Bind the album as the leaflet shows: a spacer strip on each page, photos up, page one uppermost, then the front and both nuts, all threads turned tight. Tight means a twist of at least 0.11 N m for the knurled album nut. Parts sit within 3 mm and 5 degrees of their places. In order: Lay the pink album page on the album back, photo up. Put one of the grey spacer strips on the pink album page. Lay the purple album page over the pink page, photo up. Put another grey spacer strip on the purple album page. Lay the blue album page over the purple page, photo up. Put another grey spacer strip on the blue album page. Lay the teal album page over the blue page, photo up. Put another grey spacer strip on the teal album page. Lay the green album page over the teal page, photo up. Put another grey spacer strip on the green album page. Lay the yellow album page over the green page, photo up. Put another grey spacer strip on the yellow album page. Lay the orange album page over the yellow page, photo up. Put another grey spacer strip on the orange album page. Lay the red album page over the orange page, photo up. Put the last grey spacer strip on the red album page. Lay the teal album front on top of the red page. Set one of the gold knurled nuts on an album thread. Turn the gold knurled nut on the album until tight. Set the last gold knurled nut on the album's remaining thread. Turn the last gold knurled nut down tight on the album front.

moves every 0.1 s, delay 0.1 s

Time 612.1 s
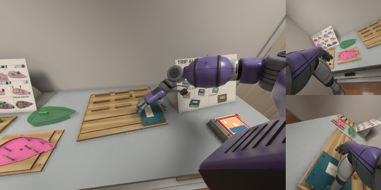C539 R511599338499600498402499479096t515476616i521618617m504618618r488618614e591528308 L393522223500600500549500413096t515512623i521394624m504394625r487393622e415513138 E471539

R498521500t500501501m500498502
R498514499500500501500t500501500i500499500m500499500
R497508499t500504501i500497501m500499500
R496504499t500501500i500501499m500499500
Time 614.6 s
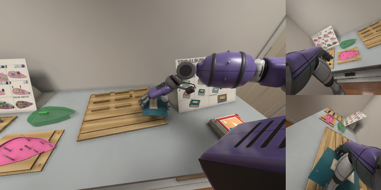C539 R515589335498600499400499508096t516483620i521612620m504612621r488611619e603528298 L393522223500600500549500413096t515512623i521394624m504394625r487393622e415513138 E471539

R546500472499516500500e534536439
R546500473500515500500e525532437
R547500475500515500500e518532433
R549500477499516499500t498506501r500496501e511527433
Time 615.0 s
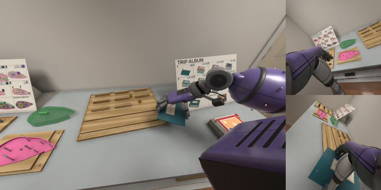C539 R534588323497600500405498532096t516483620i521612620m504612621r488611619e617543273 L393522223500600500549500413096t515512623i521394624m504394625r487393622e414513138 E471539

R548501482499517499500e505520437
R549501486499518499500
R548500491499518500500
R547500495499517500500
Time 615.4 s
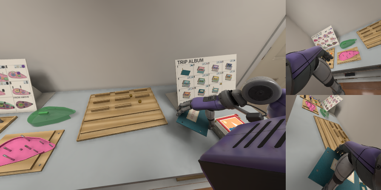C539 R556588315497600500417498556096t516484620i521612620m504612621r488611619e619554244 L393522223500600500549500413096t515512623i521394624m504394625r487393622e415513138 E471539

R548500499499517499500
R546500502499517499500
R545500505500518499500
R544501506500518499500
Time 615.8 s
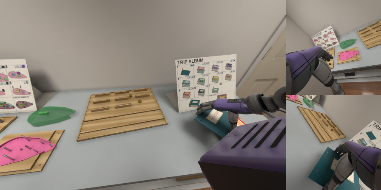C539 R576588314497600500434498575096t516484620i521612620m504612621r488611619e617557230 L393522223500600500549500413096t515512623i521394624m504394625r487393622e415513138 E471539

R541502506500518500500e498496488
R538505505500518500500e498497490
R527512504500517499500e496504491
R517518502500516499500t497505501r501495502e495506491
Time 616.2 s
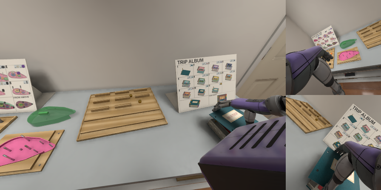C539 R593589317496600500457498590096t516484620i521612620m504612621r488611619e615556224 L393522223500600500549500413096t515512623i521394624m504394625r487393622e415513138 E471539

R507517501500513499500
R502513500500509500500
R500507500
R500503501m501497501r500494502
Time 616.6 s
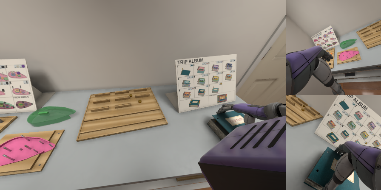C539 R598596317497600501476499597096t515483620i521612620m504612621r488611620e614559221 L393522223500600500549500413096t515512623i521394624m504394625r487393622e415513138 E471539

R500501500500500499500
hold
hold
hold
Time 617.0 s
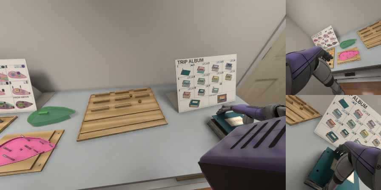C539 R598597318498600501477499597096t515483620i521612620m504612622r488611620e613559221 L393522223500600500549500413096t515512623i521394624m504394625r487393622e415513138 E471539

R500501500500498500500
R500503500500497500500
hold
R500502500t499505501m500497501r501493502
R500502500
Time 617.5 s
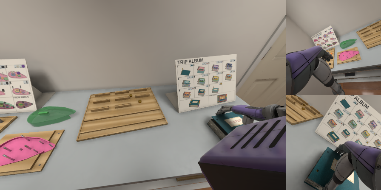C539 R598598317497600501474499597096t515483620i521612620m504612622r488611620e613559221 L393522223500600500549500413096t515512623i521394624m504394625r487393622e415513138 E471539

R500503500
R500503500
R500504500
R500504500
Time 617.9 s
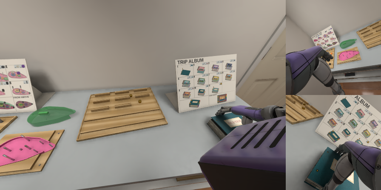C539 R598599317498600501474499597096t516483620i521612620m504612622r488610620e613560221 L393522223500600500549500413096t515512623i521394624m504394625r487393622e415513138 E471539

R500503500t499504501i500496501m500498500r500495501
Rt500501500i500499500m500499500r500499501
Rt500499500i500501500m500501500r500501500
R500500500t500499499i500501499m500502499r500501499
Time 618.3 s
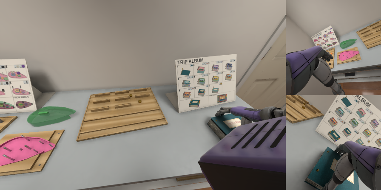C539 R598600317497600501474499597096t516482620i521612620m504612622r488610620e613560221 L393522223500600500549500413096t515512623i521394624m504394625r487393622e415513138 E471539

Rt499498499i500502499m500502499r500502498
Rt498498499i500503498m500503498r500503498
Rt500495497i500505497m500505496r500506496
Ri500503498m500505497r500507495
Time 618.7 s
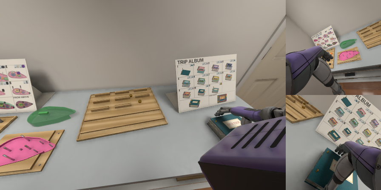C539 R598600318497600501474499597096t515480619i521614619m504614621r488613618e613560221 L393522223500600500549500413096t515512623i521394624m504394625r487393622e415513138 E471539

Rt498497498i500502499
Rt499498499
Ri500501499
hold
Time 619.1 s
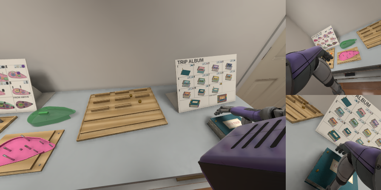C539 R598600318498600501474499597096t514475616i521618616m504619618r488620613e613560221 L393522223500600500549500413096t515512623i521394624m504394625r487393622e415513138 E471539

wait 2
R500492500
R500483500
R500476500
R500474500
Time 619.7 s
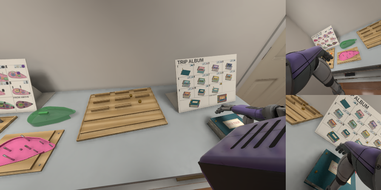C539 R598596318497600501474499597096t515475616i521618616m504619618r488620613e614559221 L393522223500600500549500413096t515512623i521394624m504394625r487393622e415513138 E471539

R500478500
R500485500
R500492500
hold
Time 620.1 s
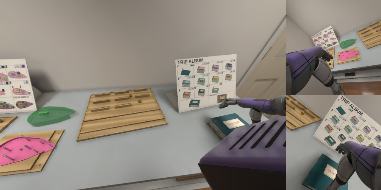C539 R598587317498600501474499597096t515475616i521618616m504619618r488620613e615556223 L393522223500600500549500413096t515512623i521394624m504394625r487393622e415513138 E471539

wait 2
Ri500500501
Rt501503502i501497503m500498501r499491503
Rt502507505i502492506m501494504r499457503
Rt501511506i502490506m502490506r501428478
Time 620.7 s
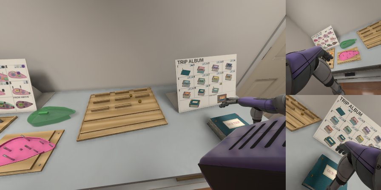C539 R598587317498600501474499597096t515475616i521618617m504619618r488618614e615556223 L393522223500600500549500413096t515512623i521394624m504394625r487393622e415513138 E471539

Rt502510505i502490505m502490506r503436453
Rt499507503i501494503m501493504
hold
Rr501499493
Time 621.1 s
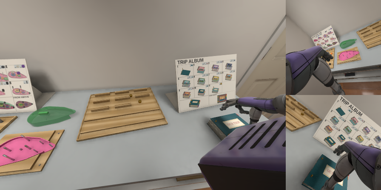C539 R598587317498600501474499597096t516486623i524607624m506608625r489541576e615556223 L393522223500600500549500413096t515512623i521394624m504394625r487393622e415513138 E471539

Rr500500495
R495496502500499500500t500505501i500490501m500494500r500500496
R487490504500498500500t500511501i500485501m500489500
R475484508500496500500t500511501i500486501m500488500
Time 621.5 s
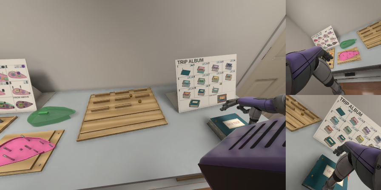C539 R597586318497600501474499596096t515489623i524603625m506605625r490540567e615556223 L393522223500600500549500413096t515512623i521394624m504394625r487393622e414513138 E471539

R463479513500493500500t500513500i500488500m500488500
R454478517500491500500t500513500i500488500m500488500
R450481519500491500500t500512500i500489500m500488500
R446485521500491500500t500513500i500488500m500488500
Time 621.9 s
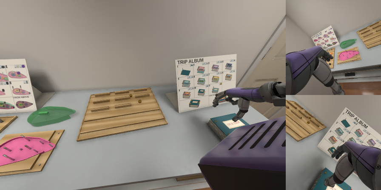C539 R583578323498600500465499594067t515505624i524584625m506589625r490540566e619552234 L393522223500600500549500413096t515512623i521394624m504394625r487393622e415513138 E471539

R445490522500491500500t500511500i500489500m500488500
R448493520500491500500t500510500i500495500m500489500
R450494519500491500500t500504500i500497500m500495500e495478552
R460496516501493500500t500502500m500496500
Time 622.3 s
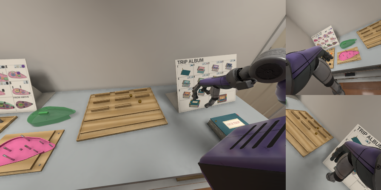C539 R559573332498600500452500588038t515519624i524571626m506574626r490540566e620545258 L393522223500600500549500413096t515512623i521394624m504394625r487393622e414513138 E471539

R472497511501495500500m500499500
R484497507501497501500t500504499i500497499m500497499r500500499
R494499503t500502500i500499500m500499500
Rt500502500i500498500m500498500
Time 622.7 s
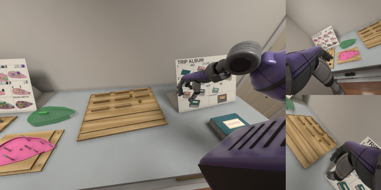C539 R546571337499600500445499584033t515522624i524570625m506570625r490540566e618539271 L393522223500600500549500413096t515512623i521394624m504394625r487393622e415513138 E471539

R500500500500500500500t500506499i500497499m500497499r500500498
Rt500501500i500501500m500501500r500500501
Rt500499500r500500501
hold
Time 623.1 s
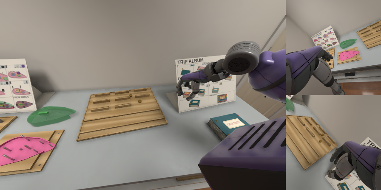C539 R546571337498600500445499584026t515527624i524567625m506568625r490540565e618539272 L393522223500600500549500413096t515512623i521394624m504394625r487393622e415513138 E471539

hold
R500501500
R499502501499500501500
R499503502499500502500e498506502
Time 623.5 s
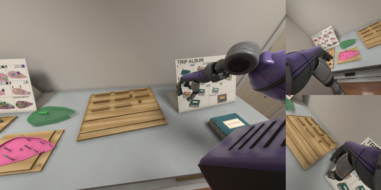C539 R546571337498600500445499584031t515524624i524570625m506570625r490540566e618539272 L393522223500600500549500413096t515512623i521394624m504394625r487393622e415513138 E471539

R498504503499500502500e500509500
R498504503499501503500e497508503
R497505504499501503500e498508502
R496506504499500503500e498508503
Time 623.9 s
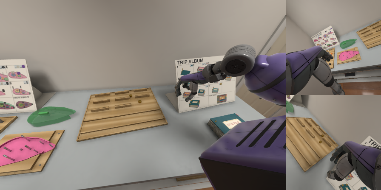C539 R545573339494600498446499584031t515524624i524570625m506570625r490540566e617542273 L393522223500600500549500413096t515512623i521394624m504394625r487393622e415513138 E471539

R494506505499500504500e497508504
R493508505498500504500e496512505
R492507506498500504500e495510507
R490508506498500504500e495512507
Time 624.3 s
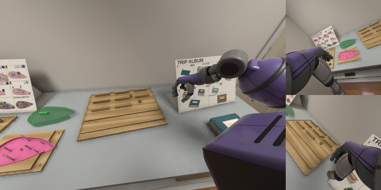C539 R542576341489599496446498584031t515524624i524570625m506570625r490540566e616546274 L393522223500600500549500413096t515512623i521394624m504394625r487393622e414513138 E471539

R489508506498499504500e494513508
R488508507498499504500e493510510
R486509507498499504500e493511510
R484508507499498504500e492512510
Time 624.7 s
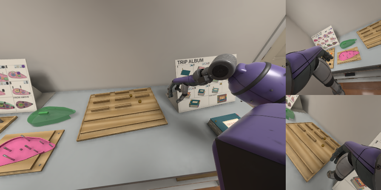C539 R537580343483598492445497584031t515524624i524570625m506570625r490540566e613551278 L393522223500600500549500413096t515512623i521394624m504394625r487393622e414513138 E471539

R482508507499498504500e491511511
R481508507499497504500e490509513
R481507507499497503500e489508514
R480506507499497502500e488507515
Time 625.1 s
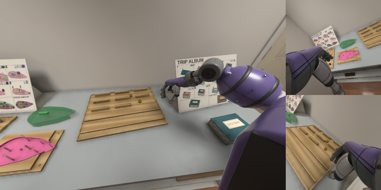C539 R529583346478597489442496581031t515524624i524570625m506570625r490540566e609554284 L393522223500600500549500413096t515512623i521394624m504394625r487393622e414513138 E471539

R479505507500496502500e487505516
R479505507500496501500
R479505507500496500500e488501516
R480504507501496500500e488498516
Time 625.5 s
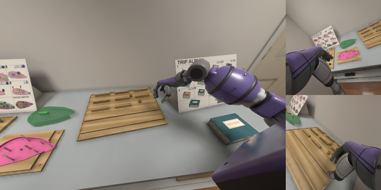C539 R520585349478597487438496578031t515524624i524570625m506570625r490540566e604557291 L393522223500600500549500413096t515512623i521394624m504394625r487393622e414513138 E471539

R482503508501497499500e489497515
R484502508501497499500e489494515
R485501508502497498500e489492515
R487500508502497497500e490491514
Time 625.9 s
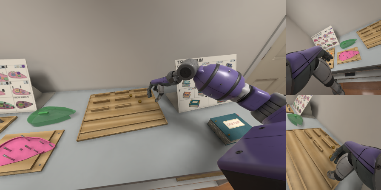C539 R512587353480597487433496574031t515524624i524570625m506570625r490540566e598555298 L393522223500600500549500413096t515512623i521394624m504394625r487393622e414513138 E471539

R488500508502497497500e490491513
R490500509503498497500e492489511
R492499509503498497500e493488510
R495498510503498496500e494487509
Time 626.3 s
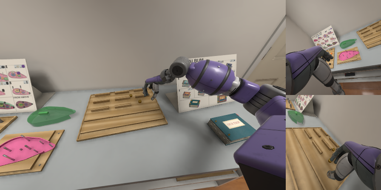C539 R507587356486598490430497572031t515524624i524570625m506570625r490540566e594551304 L393522223500600500549500413096t515512623i521394624m504394625r487393622e414513138 E471539

R496498510503499496500e494488508
R498498509503499496500e496489506
R499498509503499496500e496489506
R501497509503500497500e495489506
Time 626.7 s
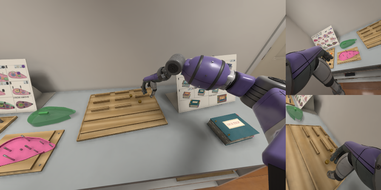C539 R506586361492599494429498570031t515524624i524570625m506570625r490540566e591546307 L393522223500600500549500413096t515512623i521394624m504394625r487393622e414513138 E471539

R501497509503500497500e497490504
R502498508503500497500e498490503
R502498507502500497500e499492502
R502497506502501498500e498494502
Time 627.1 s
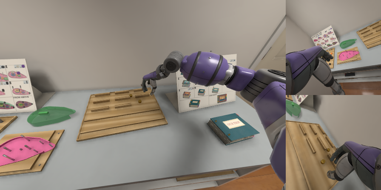C539 R507585364497600498428499570031t515524624i524570625m506570625r490540566e590542309 L393522223500600500549500413096t515512623i521394624m504394625r487393622e414513138 E471539

R502498504501500498500e498495502
R502499503501500499500e499496501
R501499502501500499500e499497501
hold
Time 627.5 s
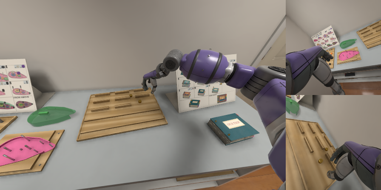C539 R508584366499600500429499570031t515524624i524570625m506570625r490540566e589540310 L393522223500600500549500413096t515512623i521394624m504394625r487393622e414513138 E471539

hold
hold
R494496504500499500500
R486493508500497500500
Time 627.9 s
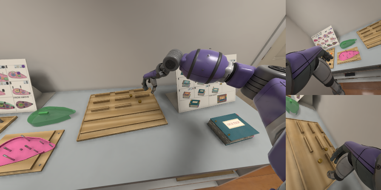C539 R507584367500600500429500570031t515524624i524570625m506570625r490540566e589539310 L393522223500600500549500413096t515512623i521394624m504394625r487393622e414513138 E471539

R473498515500496500500
R462507522500495500500
R453511526500494500500
R452514526500493500500
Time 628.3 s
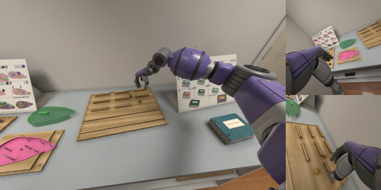C539 R494585374499600499424500565031t515524624i524570625m506570625r490540566e578541316 L393522223500600500549500413096t515512623i521394624m504394625r487393622e414513138 E471539

R458519523501494500500
R469525517501495500500e461508508
R482525510501496500500
R493520504
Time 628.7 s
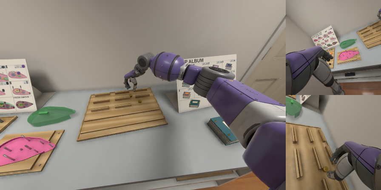C539 R478593383500600499419501558031t515524624i524570625m506570625r490540566e557545322 L393522223500600500549500413096t515512623i521394624m504394625r487393622e415513138 E471539

R499512501
hold
hold
hold
R501512501
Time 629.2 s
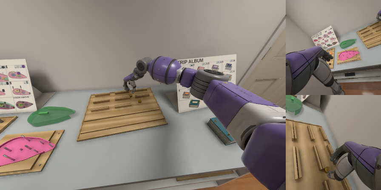C539 R478598383500600500418500557031t515524624i524570625m506570625r490540566e554547323 L393522223500600500549500413096t515512623i521394624m504394625r487393622e414513138 E471539

R501523501
R500524501
R500518501t500502500i500497500m500497500
R501510500t500508500i500492500m500492500
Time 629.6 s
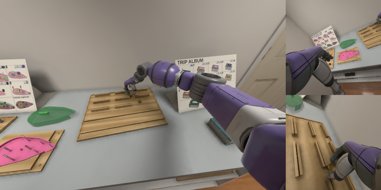C539 R478605384500600500418500557031t515524624i524570625m506570625r490540566e553551322 L393522223500600500549500413096t515512623i521394624m504394625r487393622e414513138 E471539

Rt500509500i500491500m500491500
Rt500504499i500498499m500498499r500500499
Rt501510497i499496498m500496498r500500497
Rt501515495i499493498m500493497
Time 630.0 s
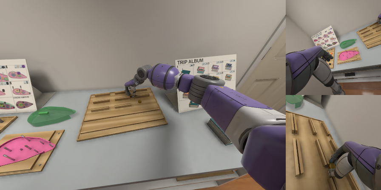C539 R478607384500600500418500557018t515530624i524563625m506563625r490540566e553552322 L393522223500600500549500413096t515512623i521394624m504394625r487393622e414513138 E471539

Ri499492498r500500497
Rr500500497
Rt501513496m500493497
Rr500500497
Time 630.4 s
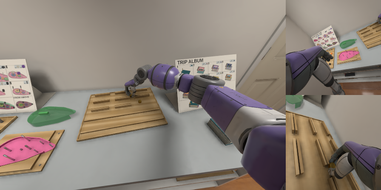C539 R478607384500600500418500557014t515533623i524562625m506562625r490540562e553552322 L393522223500600500549500413096t515512623i521394624m504394625r487393622e414513138 E471539

hold
R500499500t501514496r500501497
R500490500
R500478500
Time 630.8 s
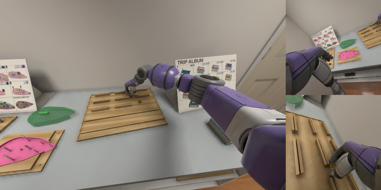C539 R478607384500600500418500557014t515533623i524561625m506562624r490541559e553552322 L393522223500600500549500413096t515512623i521394624m504394625r487393622e414513138 E471539

R501464499r500501498
R501454495e509478503
R503446484e516475502
R506445474e522476499
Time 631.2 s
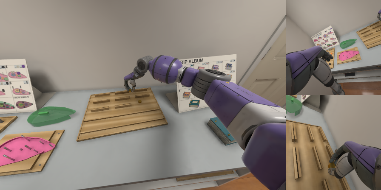C539 R478593383500600500418500557014t515533624i524561625m506562624r490542556e556545323 L393522223500600500549500413096t515512623i521394624m504394625r487393622e414513138 E471539

R507442469e522477497
R507443468e517478497
R507444469e513478497
R507444468e510477497
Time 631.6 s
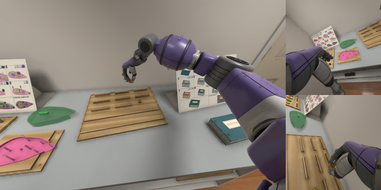C539 R481568370500600501418499558014t515533624i524561625m506562624r490542556e565535322 L393522223500600500549500413096t515512623i521394624m504394625r487393622e414513138 E471539

R507446467e508478497
R506455469e506481497
R504483480
R502507491
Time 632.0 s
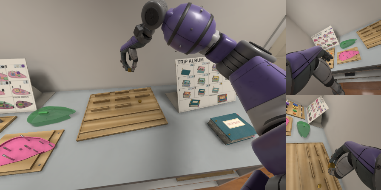C539 R484546357500600500418499558014t515533624i524561625m506562624r490542556e570526320 L393522223500600500549500413096t515512623i521394624m504394625r487393622e414513139 E471539

R500513498
hold
hold
hold
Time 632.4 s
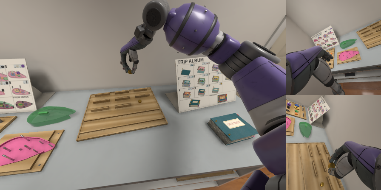C539 R485548354500600500418500557014t515533624i524561625m506562624r490542556e571527319 L393522223500600500549500413096t515512623i521394624m504394625r487393622e414513138 E471539

B500501497
B500502489
B499505476
B498508464
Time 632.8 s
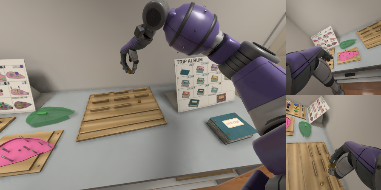C539 R485548354500600500418500557014t515533624i524561625m506562624r490542556e571527319 L393522223500600500549500413096t515512623i521394624m504394625r487393622e414513138 E471539

B498510453
B498512443
B498514434
B498516428
